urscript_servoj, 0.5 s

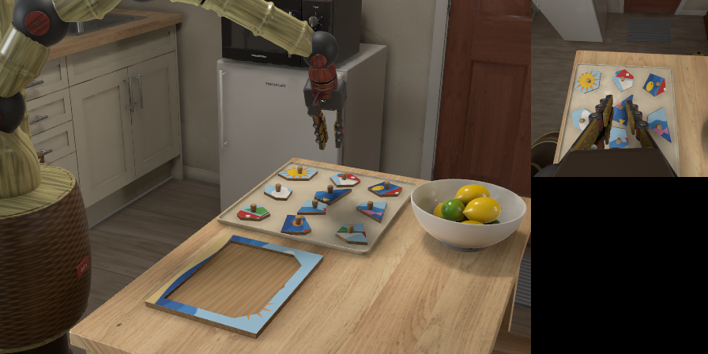R joints -19 33 24 62 30 52 -79, 731 353 164, 7 43 -90, 99 -15 0, 25. Torso joints 128. Base. Camera 903 -1303 743, -19 91 -38, 98 20 0
servoj([-0.3276, 0.5760, 0.4233, 1.0765, 0.5160, 0.9065, -1.3815])
rq_move(206)
set_torso([0.128])
set_base([0.000, 0.000, 0.0000])

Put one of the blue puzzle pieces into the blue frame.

servoj([-0.3277, 0.5716, 0.4258, 1.0767, 0.5153, 0.9080, -1.3804])
set_torso([0.086])
set_base([0.000, 0.000, 0.0003])
